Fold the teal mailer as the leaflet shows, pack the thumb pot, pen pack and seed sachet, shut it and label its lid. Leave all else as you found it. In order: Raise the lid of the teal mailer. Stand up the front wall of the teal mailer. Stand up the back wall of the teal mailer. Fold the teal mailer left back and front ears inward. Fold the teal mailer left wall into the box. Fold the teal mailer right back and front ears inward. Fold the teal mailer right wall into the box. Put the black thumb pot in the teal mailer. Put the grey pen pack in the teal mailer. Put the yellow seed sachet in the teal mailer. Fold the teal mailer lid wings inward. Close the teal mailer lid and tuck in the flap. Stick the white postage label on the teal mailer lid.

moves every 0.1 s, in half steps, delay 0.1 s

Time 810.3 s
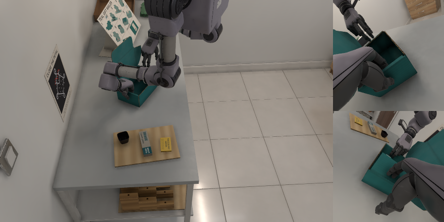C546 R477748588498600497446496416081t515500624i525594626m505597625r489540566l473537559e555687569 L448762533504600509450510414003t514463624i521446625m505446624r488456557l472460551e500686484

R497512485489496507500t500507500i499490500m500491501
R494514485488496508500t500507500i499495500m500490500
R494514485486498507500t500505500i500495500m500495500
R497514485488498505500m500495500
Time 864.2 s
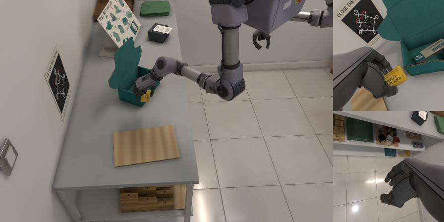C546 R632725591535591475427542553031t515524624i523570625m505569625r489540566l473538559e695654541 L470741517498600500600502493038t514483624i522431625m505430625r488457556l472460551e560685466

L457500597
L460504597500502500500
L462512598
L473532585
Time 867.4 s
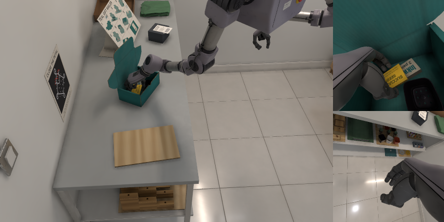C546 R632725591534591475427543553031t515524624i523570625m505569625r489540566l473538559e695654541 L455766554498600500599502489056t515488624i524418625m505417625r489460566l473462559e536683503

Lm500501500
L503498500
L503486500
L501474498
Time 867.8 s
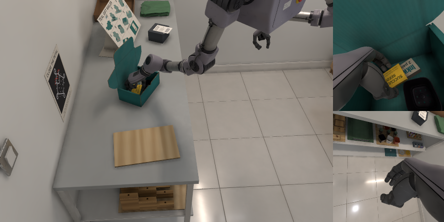C546 R632725591534591475427543553031t515524624i523570625m505569625r489540566l473538559e695654541 L456766554498600500599502489055t515488624i524418625m505418625r489460566l473462559e536684503

L500458500
L500442497
L502416486
L502402476
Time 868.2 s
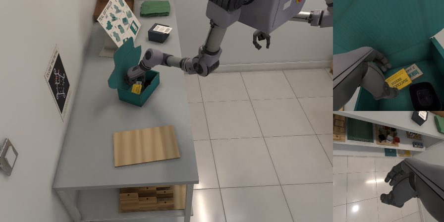C546 R632725591534591475427543553031t515524624i523570625m505569625r489540566l473538559e695654541 L456755554498600501599502489055t515488624i524418625m505418625r489460566l473462559e540685501

L503432481
hold
hold
hold
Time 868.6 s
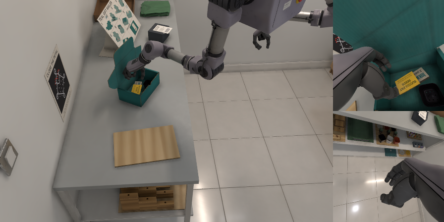C546 R632725591535590475427543553031t515524624i523570625m505569625r489540566l473538559e696654541 L456743551498600500599502489055t515488624i524418625m505418625r489460566l473462559e545686497

R464508499499478510500 L519498487506522502500
R429516498499458523500 L539496475510546506500
R414518493498450527500 L544496464514554509500
R416518497498450527500 L545494468515554507500
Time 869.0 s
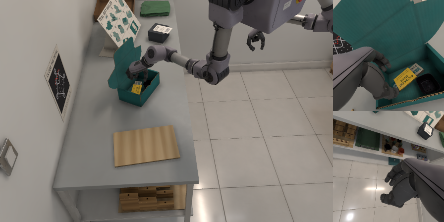C546 R622728590529594481413534536031t515524624i523570625m505569625r489540566l473538559e689660539 L462743547496600506595506468055t515488624i524418625m505418625r489460566l473462559e550687490

R416518497498450527500 L545494468515556507500
R414518496498450527500 L545496468515558507500
R416518497498450527500 L545496468516556506500
R415520499498448527500 L545496468516556506500
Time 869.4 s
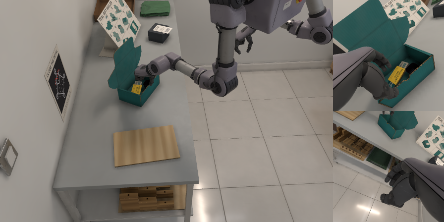C546 R603732590516598488401516500031t515524624i523570625m505569625r489540566l473538559e675671538 L472742541495598518573516433055t515488624i524418625m505418625r489460566l473462559e555687471

R419520497498450527500 L544496469516556506500
R418518499498450527500 L543494468516556506500
R416518500498450527500 L544494466516556506500
R416518500498452527500 L544494469516556506500
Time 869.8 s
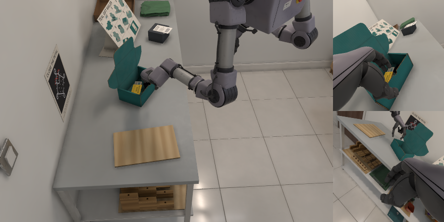C546 R584736589500599490408496462031t515524624i523570625m505569625r489540566l473538559e658681543 L482741535499596529539527412055t515488624i524418625m505418625r489460566l473462559e550681450

R418520499498450527500 L544496469515556504500
R425518499498454524500 L541496469513556506500
R452510501500472516500 L541496469515558504500
L543494468515556504500
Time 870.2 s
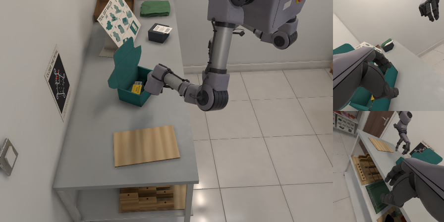C546 R567740588485598486428479433031t515524624i523570625m505569625r489540566l473538559e639686551 L492740529508593537499537407055t515488624i524418625m505418625r489460566l473462559e539674436

R503502500500498500500 L545494468515558504500
R502500501 L540496471515552504500
L523496485509534502500
L508500494503514500500
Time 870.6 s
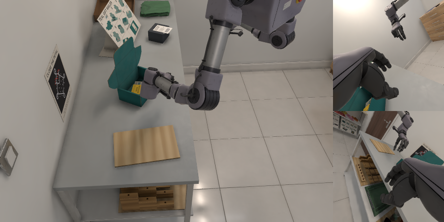C546 R566740589485598485430479432031t515524624i523570625m505569625r489540566l473538559e637687552 L501738523519589541463545419055t515488624i524418625m505418625r489460566l473462559e530670433

hold
hold
B501501501
B506504505
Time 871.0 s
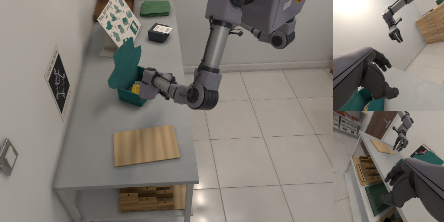C546 R566740588485598485430479432031t515524624i523570625m505569625r489540566l473538559e637687552 L501739523520589541461546420055t515488624i524418625m505418625r489460566l473462559e529670434

B515509513
B526516523
B536524532
L496498499 B543529538
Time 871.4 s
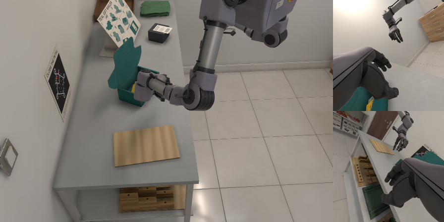C546 R553740589486598485433479428031t515524624i523570625m505569625r489540566l473538559e628687556 L492739521518589542465546418055t515488624i524418625m505418625r489460566l473462559e525670433

B549533543
B551534545
B552535546
B550534545
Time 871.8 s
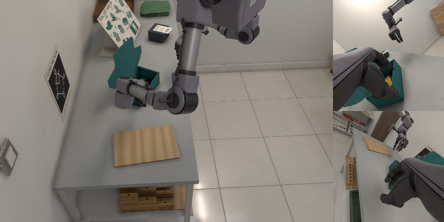C546 R518740588488598483444479420031t515524624i523570625m505569625r489540566l473538559e598687564 L466738511512589544476546414055t515488624i524418625m505418625r489460566l473462559e512670429

B547532543
B540527536
B532521529
B524515521
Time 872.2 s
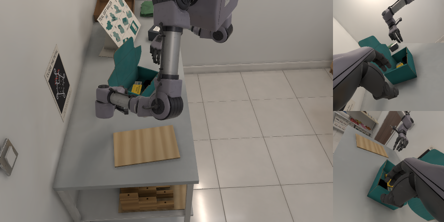C546 R486740582490598482454479414031t515524624i523570625m505569625r489540566l473538559e567687568 L444738500507589545487546412055t515488624i524418625m505418625r489460566l473462559e499670423

B513508512
hold
hold
hold
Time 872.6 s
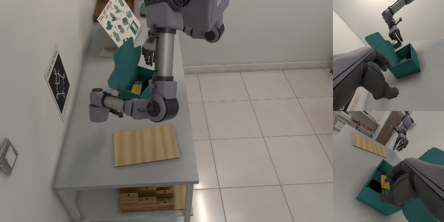C546 R479740579491598481456479412031t515524624i523570625m505569625r489540566l473538559e557687569 L439739496506589545490546412055t515488624i524418625m505418625r489460566l473462559e495670421

hold
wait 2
Lt503499500i500497500m500499500
Lt527484499i501485499m500490501r500501505l500500501
Lt550461488i504461490m500468500r500494530l500500514
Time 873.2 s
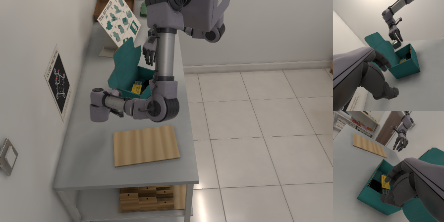C546 R479740580491598481456479412031t515524624i523570625m505569625r489540566l473538559e557687569 L439739496505589545490546412055t515488624i524418625m505418625r489460566l473462559e495670421

Lt551440470i505451479m500447490r497456553l497482538
Lt523430456i505457474m500444478r493411537l488439539
Lt492442461i503476482m500461478r492406504l484422516
Lt481466477i501489489m500483488l486434488
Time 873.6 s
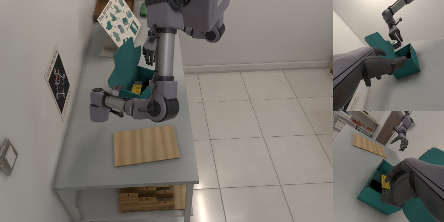C546 R479740580491598481456479412031t515524624i523570625m505569625r489540566l473538559e557687569 L439739496505589545490546412049t575431597i529368608m505366618r486420620l470445598e495670421

Lt492491495i500499498m500498498l495476488
Lt496503505i499507507m500522515r500499498l499494495
Lt493511513i498518516m500577517r504544518l504518511
Lt483516516i497523518m500605479r508591500l513560508
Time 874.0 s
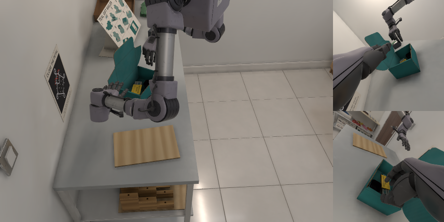C546 R479740580491598481456479412031t515524624i523570625m505569625r489540566l473538559e557687569 L439739496505589545490546412028t560401578i530360600m505355610r481361603l457384591e495670421

Lt477518515i497523515m500583444r508594456l516579476
Lt482512508m500536443r504556439l512559456
Lt490507502i499508504l504523459
Lt495503499m500499492l500502483
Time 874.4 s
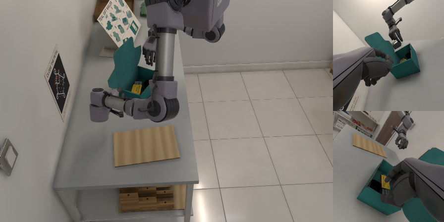C546 R479740580491598481456479412031t515524624i523570625m505569625r489540566l473538559e557687569 L439739496505589545490546412000t537419595i527386620m505461572r489464574l473463575e495670421

Lr500500496l500500494
R492512501 Ll500499496
R472536500 Li500501500r500500499
R466554500 Ll500499498
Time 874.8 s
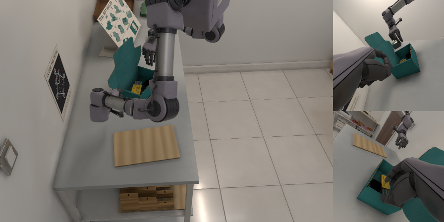C546 R478741580491598481456479412031t515524624i523570625m505569625r489540566l473538559e556687569 L439739496505589545490546412000t533422594i527389621m505460564r489463559l473465556e495670421

R480564499
R497560500
R502550501
R500536500
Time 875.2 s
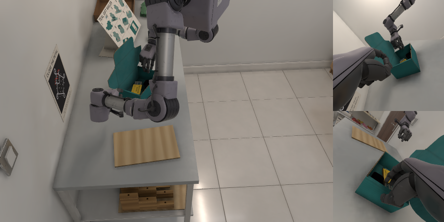C546 R474754580491598481456479412031t515524624i523570625m505569625r489540566l473538559e549687570 L439739496505589545490546412000t532422595i526390621m505460564r489463558l473464555e495670421

R500518500
hold
hold
hold
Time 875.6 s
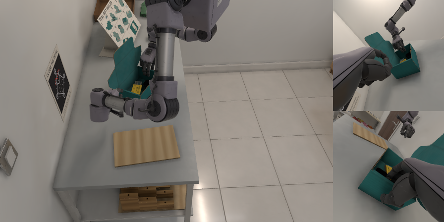C546 R474759580491598481456479412031t515524624i523570625m505569625r489540566l473538559e548687571 L439739496505589545490546412000t532422595i526390621m505460564r489463558l473464555e495670421

hold
Rt500503500i500498500m500498500
Rt500505500i500496500m500496500
hold
Rt500504500i500496500m500496500
Rt500504500i500496500m500496500
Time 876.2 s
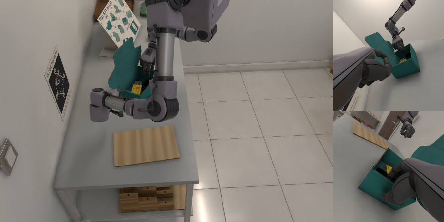C546 R474759580491598481456479412023t515528624i522567625m505566625r489540566l473538559e548687571 L439739496505589545490546412000t532422595i526390621m505460564r489463558l473464555e495670421

Rt500504500i500496500
Rt500504500i500496500m500496500
Rt500504500i500496500m500496500
Rt500504500i500496500
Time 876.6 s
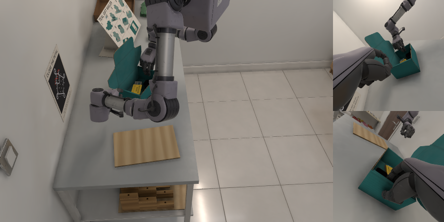C546 R474759580491598481456479412014t515533624i522562625m505561625r489540566l473538559e548687571 L439739496505589545490546412000t532422595i526390621m505460564r489463558l473464555e495670421

Rt500504500i500496500m500496500
Rt500499500i500496500m500496501
Ri500496500
Rt500507498i500498499m500498499
Rt502524491i499492496m500492495r500500498l500500498
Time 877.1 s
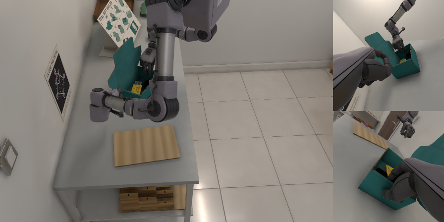C546 R474759580491598481456479412009t515533625i521557625m505557626r489540566l473538559e548687571 L439739496505589545490546412000t532422595i526390621m505460564r489463558l473464555e495670421

Rt505537482i499485493m500486491r500500497
Rt506539478i498481491m500482489l500500497
Rt506537480r500500497
Ri498480491m500481489r500500497l500500498
Rl500500498
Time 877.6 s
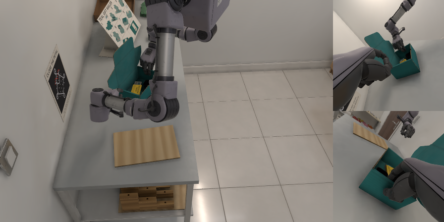C546 R474759580491598481456479412003t514539623i521557625m505557625r489540563l473538556e548687571 L439739496505589545490546412000t532422595i526390621m505460564r489463558l473464555e495670421

Rr500500497l500500498
hold
Rr500501497l500501498
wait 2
R500504500r500501499l500501498
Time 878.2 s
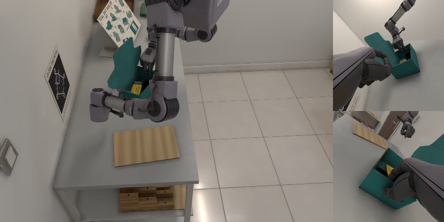C546 R474759580491598481456479412003t514539623i521557625m505557625r488541557l473539553e548687571 L439739496505589545490546412000t532422595i526390621m505460564r489463558l473464555e495670421

R500510500
R500514500
R500516500r500501499l500501499
R500516500
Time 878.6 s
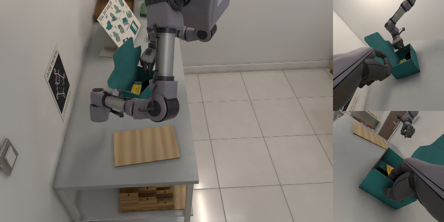C546 R474760580491598481457479412003t515539623i521557625m505557625r488542556l472540551e547687571 L439739497506589545490546412000t532422595i526390621m505460564r489463558l473464555e495670421

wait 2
L453500518
L408500541
R500516500 L390500554497500500500
L401502553494500500500
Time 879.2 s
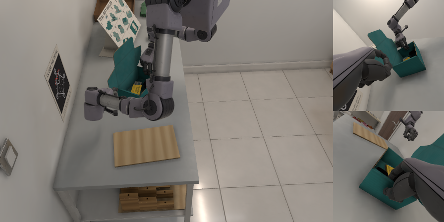C546 R474760580491598481457479412003t515539623i521557625m505557625r488543556l472540551e547687571 L430739501505589546490546412000t532422595i526390621m505460564r489463558l473464555e489674428

L431506560496502502500
L468508562497504500500
L516512543500506500500
L544510519504506501500
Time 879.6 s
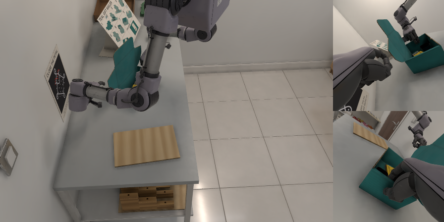C546 R474760580491598481457479412003t515539623i521557625m505557625r488543556l472540551e547687571 L415740513507590544488544411000t532422595i526390621m505460564r489463558l473464555e477681447

L558510499508504499500
L559508492513502497500
L567508501515498497500
L575510519517490499500i500499500
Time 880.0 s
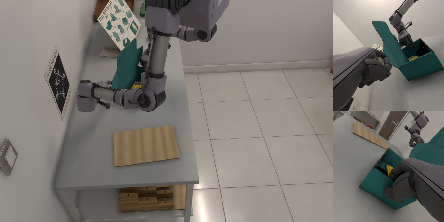C546 R474760580491598481457479412003t515539623i521557625m505557625r488543556l472540551e547687571 L426742515508587549486549414000t532422595i526391621m505460564r489463558l473464555e484682445

L580510544517480499500
Rt506536479m500482490 L577510567517468499500
L552508588516458500500i500497499
L525504594512456502500
